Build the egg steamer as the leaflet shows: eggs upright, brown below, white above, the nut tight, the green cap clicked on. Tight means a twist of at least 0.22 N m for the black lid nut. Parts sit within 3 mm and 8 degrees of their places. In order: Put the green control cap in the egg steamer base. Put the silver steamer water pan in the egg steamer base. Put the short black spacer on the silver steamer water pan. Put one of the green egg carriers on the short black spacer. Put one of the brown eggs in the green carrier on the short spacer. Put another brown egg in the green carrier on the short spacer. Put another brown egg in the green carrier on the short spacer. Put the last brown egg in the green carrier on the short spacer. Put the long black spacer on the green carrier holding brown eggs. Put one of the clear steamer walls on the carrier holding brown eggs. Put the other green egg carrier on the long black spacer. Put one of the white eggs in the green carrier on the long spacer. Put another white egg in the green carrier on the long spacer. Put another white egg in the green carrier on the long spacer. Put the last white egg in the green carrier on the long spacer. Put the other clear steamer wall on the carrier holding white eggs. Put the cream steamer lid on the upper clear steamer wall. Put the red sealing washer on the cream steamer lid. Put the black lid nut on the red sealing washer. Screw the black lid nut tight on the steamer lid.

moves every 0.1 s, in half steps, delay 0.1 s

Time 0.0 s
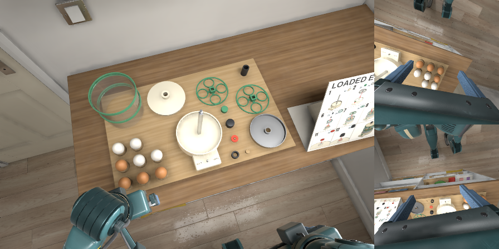C569 R543622235500600499407500463110e608602223 L465645250499600500407500462110e436623189

hold
R500496500 L500496500
R500488500e500488500 L500488500e500488500
R500474500e500472500 L500474500e500474500
R500462500e500460500 L500462500e500462500
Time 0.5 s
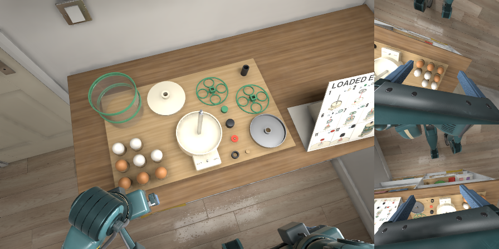C569 R543620235500600499407500463110e607601223 L465643250499600500407500462110e436622189

R500452500e498456500 L500452500e502456500
R500446500e496454499 L500446500e506452501
R500452500e498456500 L500452500e502454500
R500458500e500458500 L500458500e500456500
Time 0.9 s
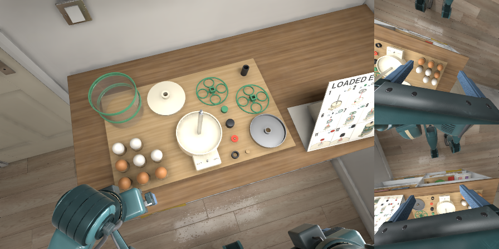C569 R543610235500600499407500463110e607592223 L465632250499600500407500462110e436613189

R500460500e500458500 L500460500e500458500
R500458500e500458500 L500458500e500458500
R500458500e500458500 L500456500e500458500
R500458500e500458500 L500458500e500458500
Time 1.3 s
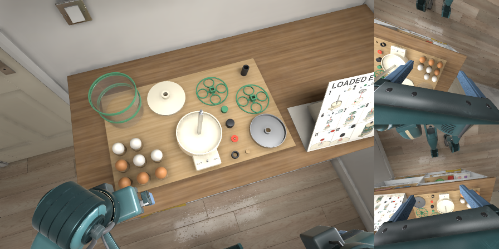C569 R543601235500600499407500463110e607583223 L465623250499600500407500462110e436604189

R500458500e500458500 L500460500e500458500
R500460500e500458500 L500460500e500458500
R500458500e500458500 L500458500e500458500
R500460500e500458500 L500460500e500460500
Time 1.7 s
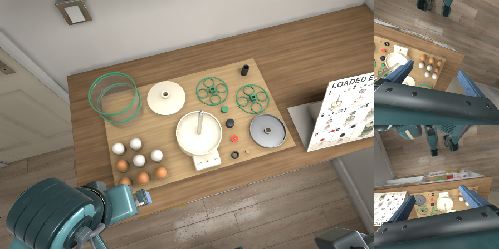C569 R543592235500600499407500463110e607574223 L465615250499600500407500462110e436595189

R500460500e500460500 L500460500e500460500
R500462500e500460500 L500462500e500460500
R500466500e504462503 L500466500e496462499
R500480500e506470503 L500478500e494472499
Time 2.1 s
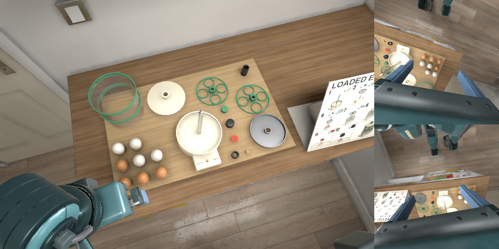C569 R543584235500600499407500463110e607566223 L465606250499600500407500462110e436587189

hold
hold
R500498500
hold
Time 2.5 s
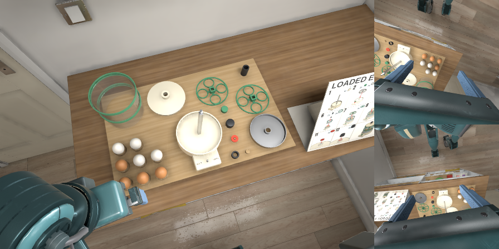C569 R543582235500600499407500463110e608562223 L465605250499600500407500462110e436583189

hold
R500500500500546500460 L502500500500454500460e507472483
R500500500500592500460 L502500500500410500460e515446468
R500498498500610500460 L500498498500388500460e515452470
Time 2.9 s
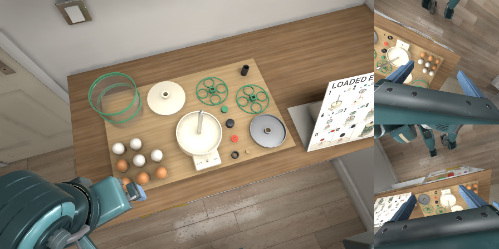C569 R543582235500600499401500484101e608561222 L465605250499600500418499443103e436581187

R500498498500612500460 L500498498500388500460
R500500502500612500462 L500500502500388500461
R500500502500612500500e499490482 L500500502500388500500e508482489
R500500500500612500500e499498496 L500500500500386498500
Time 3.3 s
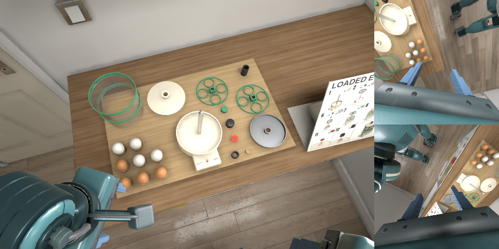C569 R543582235500600499420501560065e608557215 L465605250499600500485500401067e439574183

R500502502500606502500e501502504 L498500498500394498500
R498510512497576506500 L492506499501424494500
R496522526496542510500 L486512500504458490500
R496534540495528515500e525530532 L480518499509472485500
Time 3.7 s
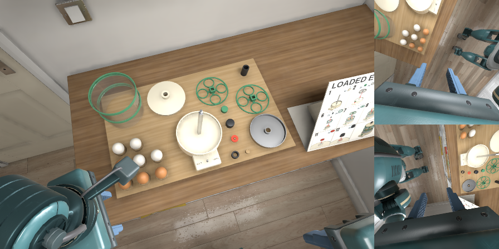C569 R542584237497600498473501596050e609557215 L464605250502600501548500412051e439571181

R494540548496530522500e534540540 L476522498511472484500
R494544552498532524500e537540534 L474522498513468482500
R493542554498532522500e535542532 L472520497515468482500
R493542554500532522500 L470520497517468483500e448524457
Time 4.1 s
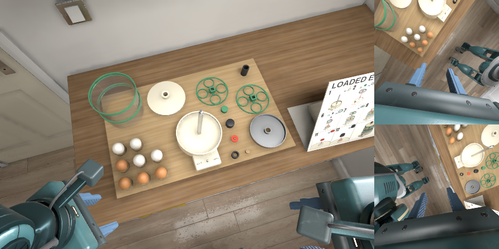C569 R541592247483598498494501600050e615564221 L459610250513599512566500424051e430574174

R493542556502532523500e535544524 L470522499517468484500
R495542556502532523500e535546524 L472522499517468484500
R495542556504532523500 L472520499516468486500
R495542556506532523500 L470522499518468487500
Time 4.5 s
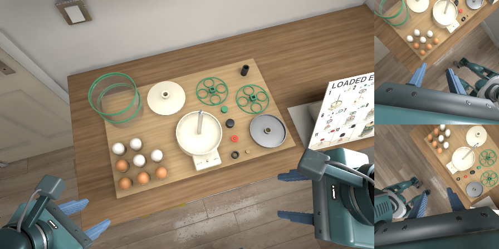C569 R540602258467594505518501598050e622573227 L453614249519594528581500442051e420578165

R495542556507532521500 L470520499520468489500
R495542556509532522500 L468520499520468491500
R497540558509532522500 L467520501520468491500
R499540559511532520500 L467520501520468491500
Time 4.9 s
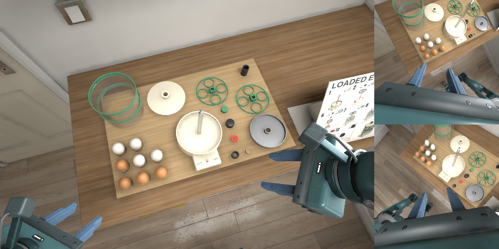C569 R538611270455587519540501592050e628580229 L446619249518587545593501463051e413583154

R499542559511532520500 L466520498521468493500
R499540559513532518500e517532509 L466520498521468495500
R499540559513532518500 L466520498521468495500
R499536555514530516500 L467518501521470497500
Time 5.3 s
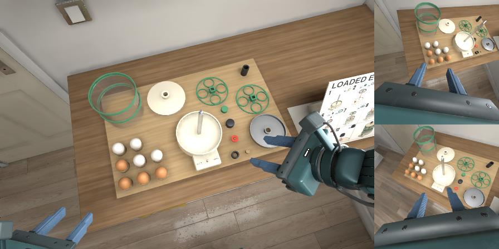C569 R538619282450579537560501580050e632586230 L439623249509578562599500485051e409588145

R500532547514526512500 L472516499518474499500
R500522535511518510500 L478512498512482500500
R500516522507512507500 L486508498508488499500
hold
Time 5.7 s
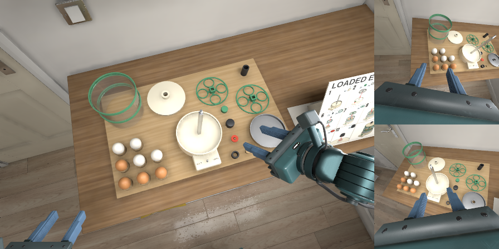C569 R538626291451571551573501569050e633589231 L433626249499570571600500502051e407591139

L498500500502498500500
hold
R500500500
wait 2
B502498499
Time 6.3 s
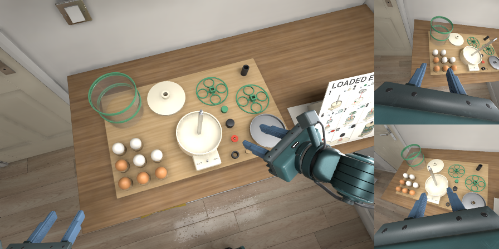C569 R538626292451570553574501568050e633590231 L433626249498569572600500503051e407592138

B508493497
B516486494
B525479490
B532473487
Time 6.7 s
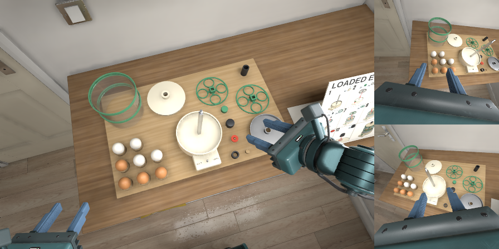C569 R541626297452570553575500567050e635589235 L436626255499569572600500502051e408592143

B537468485
B539466484
B539465484
B537467485
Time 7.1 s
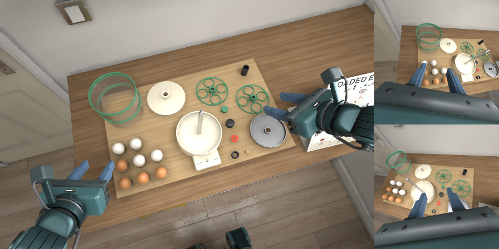C569 R555626316454570555577500563050e645589249 L448626280502569572600500498051e414592167

B534470487
B528476489
B521482491
B513489494
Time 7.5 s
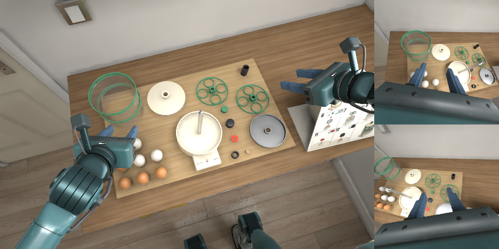C569 R567626333456570557580501560050e655590263 L459626300504569572600500494051e422592190

hold
hold
hold
hold
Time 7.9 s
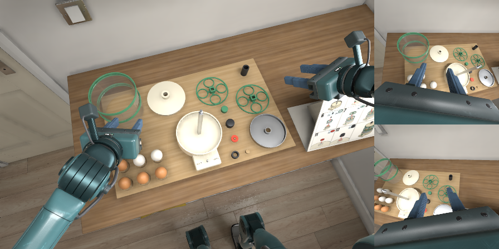C569 R569626335457570557580501560050e658590265 L461626303505569572600500493051e423592196

hold
hold
hold
hold
E507512
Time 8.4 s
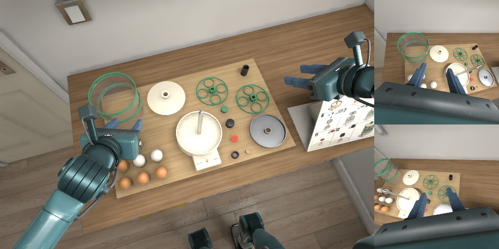C569 R569626335457570557580500560050e658589265 L461626303505569572600500493051e423592196

E521539
E537571
E549593
E551596
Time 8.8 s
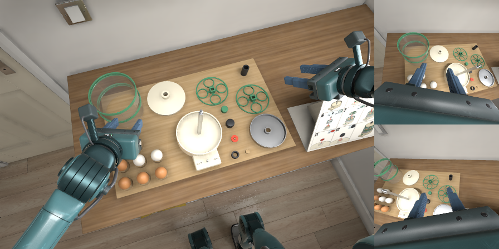C569 R569626335457570557580500560050e658589265 L461626303505569572600500493051e423592196

E541576
hold
hold
hold
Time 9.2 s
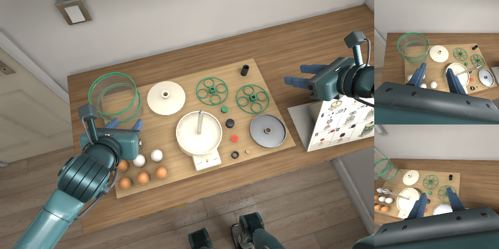C569 R569626335457570557580500560050e658589265 L461626303505569572600500493051e423592196

hold
hold
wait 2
R486522504505490504500e504526512
R470548509508480507500e506542521
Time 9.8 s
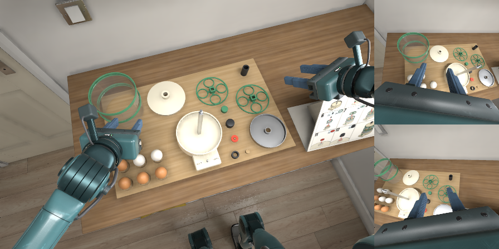C569 R569626335456569557580500560050e658589265 L461626303505569572600500493051e423592196

R458574513509478510500e495540528
R449586514508480509500e483528532
R445594513506482506500e469522540
R444596515503488503500
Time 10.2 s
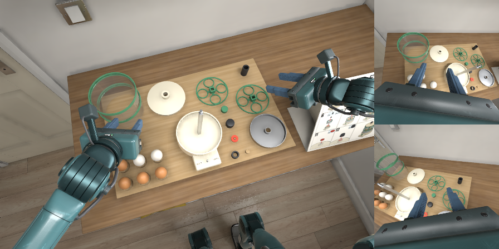C569 R560642337444563554570501572050e656597271 L461626303505569572600500493051e423592196

R446598516502494501500
R448598516500498500500
R448598516497504497500
R450598517494510494500e435546550
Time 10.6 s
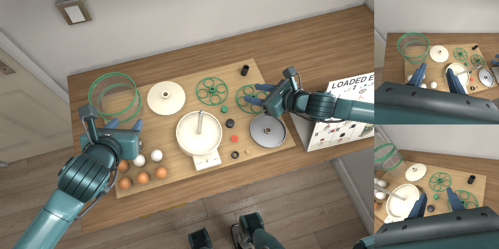C569 R549663340442563552567501575050e647603281 L461626303505569572600500493051e423592196

R449600519490514492500e423542548
R454598518489518490500e420544543
R459590516487522489500e418542536
R464578513487524489500e423536527
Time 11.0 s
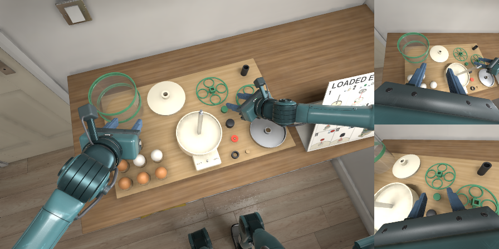C569 R539683344452570552574501567050e631612291 L461626303505569572600500493051e423592196

R473556510492516493500e444526517
R482536504
R493518502
R497506501
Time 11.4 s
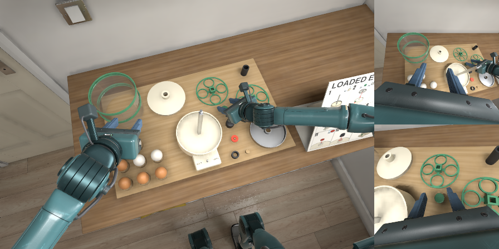C569 R534694345460575553580501560050e619619295 L461626303505569572600500493051e423591196

hold
hold
hold
R504520501501500498500
R506538502
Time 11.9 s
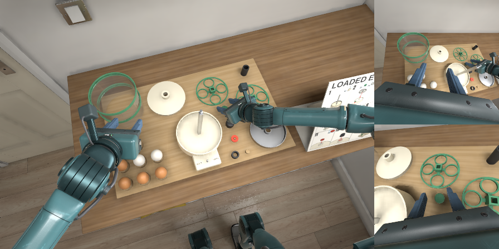C569 R534694346460575553580501560050e619619295 L461626303505569572600500493051e423592196

R504542501
R502530501
R500516500
hold
